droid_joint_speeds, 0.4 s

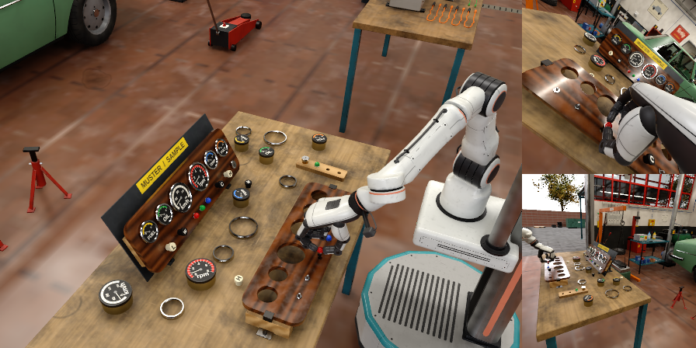R joints -65 19 92 -58 65 62, 422 534 78, 1 -1 -100, 100 8 0, 3, tips 24 48 155, 26 81 157, 9 63 93, -15 60 83, -31 58 75. Torso joints 391. Base. Camera 227 1493 1114, 29 -73 -62, -92 -39 3

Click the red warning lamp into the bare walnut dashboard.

[-0.02, 0.03, 0.05, -0.03, -0.04, 0.11, 1.00, 0.000, 0.000, 0.000, 0.000, 0.000, 0.000, 0.000, 0.000, 0.000, 0.000, 0.000, 0.000, 0.000, 0.000, 0.000, 0.000, 0.000, 0.000, 0.000]
